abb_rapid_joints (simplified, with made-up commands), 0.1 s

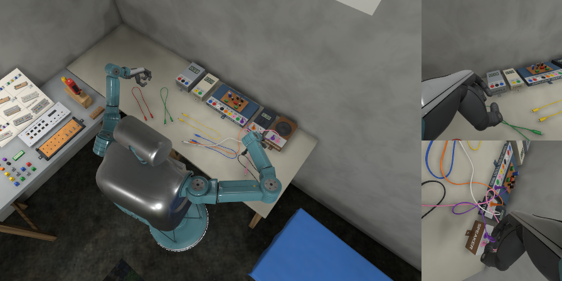R joints 85 67 -95 110 43 -62 3, 510 -399 154, 18 -65 -74, 77 56 -30, 9, tips 18 29 107, 18 64 108, 6 43 74. L joints 41 33 13 94 58 -99 13, 523 356 265, -1 -50 -87, -100 2 0, 9, tips 17 -30 106, 18 -64 108, 6 -43 74. Torso joints 374. Base. Camera -187 -461 1527, 38 22 -90, 45 -89 -3
T_ROB_R: MoveAbsJ [85.1,67.4,-95.1,110.4,43.0,-62.5,3.0], v10, fine, tool0;
T_ROB_R: g_MoveTo 9.4;
T_ROB_R: Set_thumb [17.7,29.5,106.8];
T_ROB_R: Set_index [17.8,64.3,107.5];
T_ROB_R: Set_middle [6.0,43.5,73.9];
T_ROB_L: MoveAbsJ [41.1,33.4,12.8,94.3,58.1,-99.5,13.1], v10, fine, tool0;
T_ROB_L: g_MoveTo 9.1;
T_ROB_L: Set_thumb [17.4,-29.6,106.0];
T_ROB_L: Set_index [17.6,-64.2,107.5];
T_ROB_L: Set_middle [6.4,-43.2,73.7];
Set_torso [374.5];
Set_base [0.0,0.0,0.0];

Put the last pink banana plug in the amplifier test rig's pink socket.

T_ROB_R: MoveAbsJ [85.0,67.5,-95.2,110.4,42.8,-62.4,3.1], v10, fine, tool0;
T_ROB_R: g_MoveTo 10.1;
T_ROB_R: Set_thumb [17.6,29.4,106.8];
T_ROB_R: Set_index [17.7,64.5,107.5];
T_ROB_R: Set_middle [6.0,43.7,74.3];
T_ROB_L: g_MoveTo 9.3;
T_ROB_L: Set_thumb [17.4,-29.4,106.0];
T_ROB_L: Set_index [17.5,-63.9,107.5];
T_ROB_L: Set_middle [6.3,-43.3,73.9];
Set_base [0.0,-0.2,0.0];
